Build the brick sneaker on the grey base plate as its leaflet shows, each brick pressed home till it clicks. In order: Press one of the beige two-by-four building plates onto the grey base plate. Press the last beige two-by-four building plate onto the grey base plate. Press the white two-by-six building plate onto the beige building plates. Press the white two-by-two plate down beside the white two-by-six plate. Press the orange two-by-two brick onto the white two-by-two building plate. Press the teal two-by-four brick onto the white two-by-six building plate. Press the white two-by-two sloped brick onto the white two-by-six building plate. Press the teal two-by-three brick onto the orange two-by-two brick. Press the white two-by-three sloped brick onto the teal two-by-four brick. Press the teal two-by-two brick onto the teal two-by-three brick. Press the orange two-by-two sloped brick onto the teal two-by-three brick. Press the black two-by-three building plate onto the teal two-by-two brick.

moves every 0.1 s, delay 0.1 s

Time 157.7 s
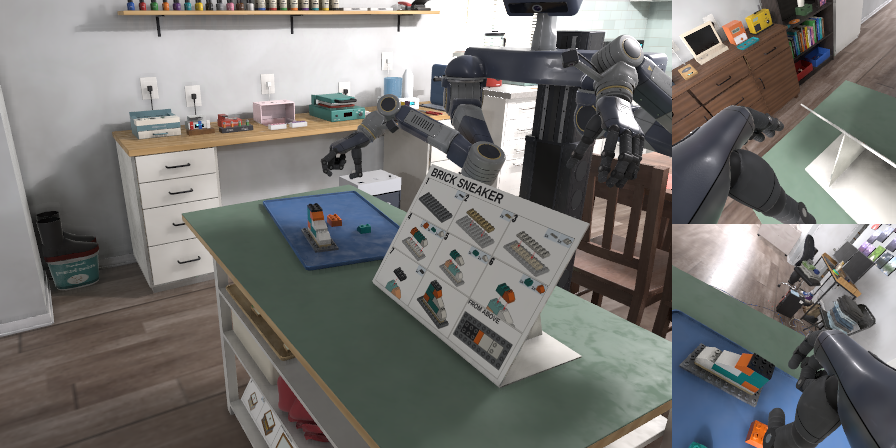C521 R505603606479597488407476472032t516515608i516579609m506544572r490541562l478539557e595588584 L614564482463593493492505600096t515512623i521394624m504394625r487393622l472396602e693563502

R513500509499501505500r500500502
hold
Rr500499501
R500500501r500499501
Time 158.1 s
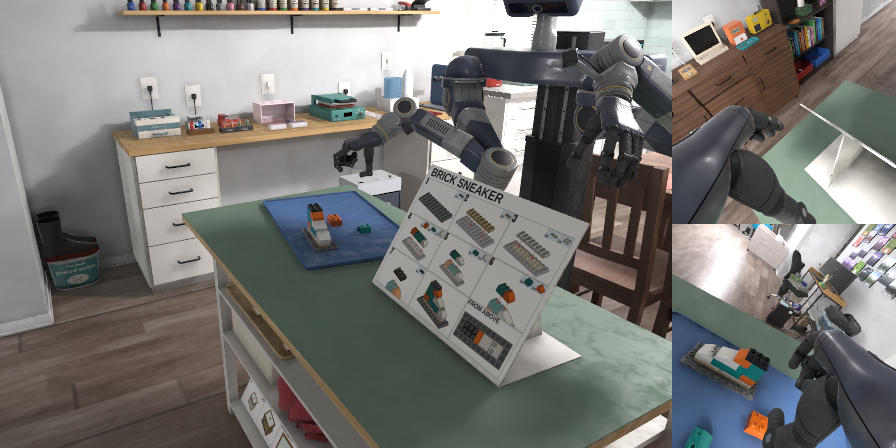C521 R509602609472595487409469474032t516514608i516579609m506544574r490541565l479539560e604593587 L613564482463593493492505600096t515512623i521394624m504394625r487393622l472396602e693563502

hold
hold
hold
hold
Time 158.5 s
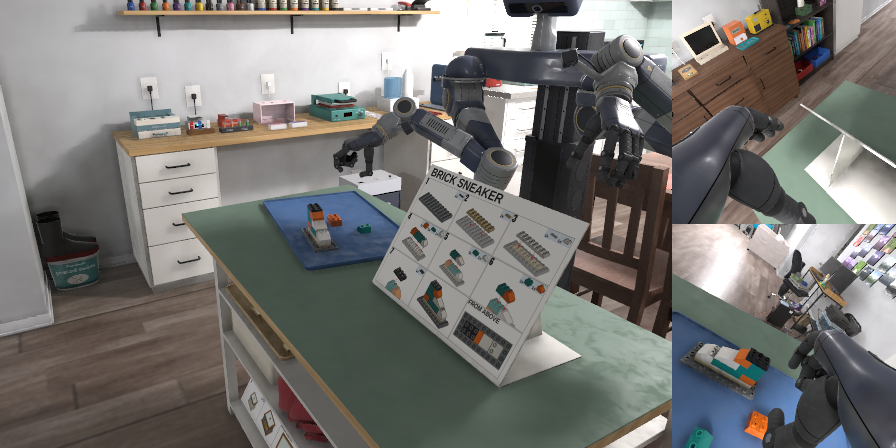C521 R510602609472595487409470473032t516514608i516579609m506544574r490541566l479539560e604593587 L613564482463593493492505600096t515512623i521394624m504394625r487393622l472396602e693563502

hold
hold
hold
hold
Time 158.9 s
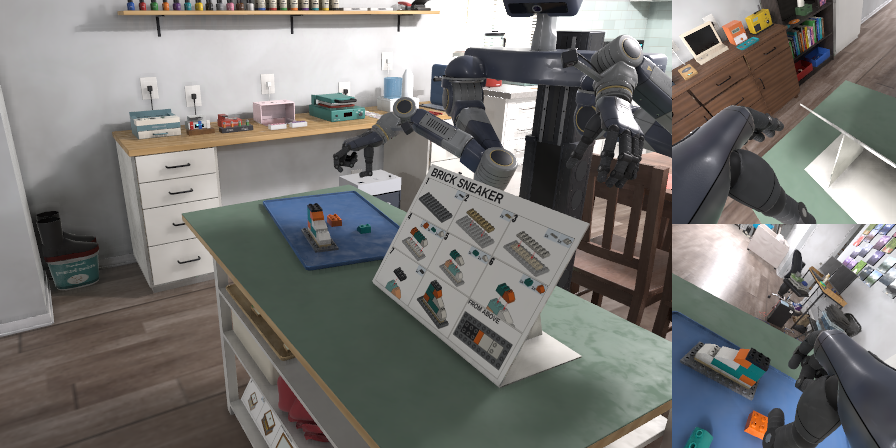C521 R510602609472595487408470473032t516514608i516579609m506544574r490541566l479539560e604593587 L613564482463593493492505600096t515512623i521394624m504394625r487393622l472396602e693563502

hold
hold
hold
hold
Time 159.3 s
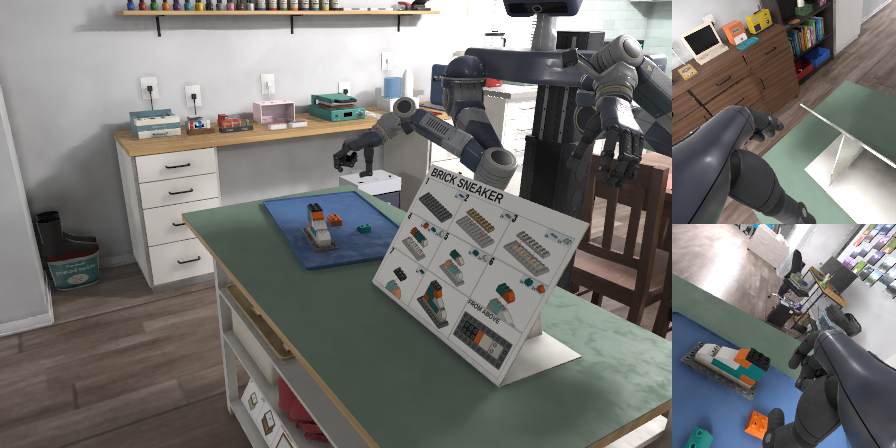C521 R510602609472595487408470473032t516514608i516579609m506544574r490541566l479539560e604593587 L613564482463593493492505600096t515512623i521394624m504394625r487393622l472396602e693563502

done
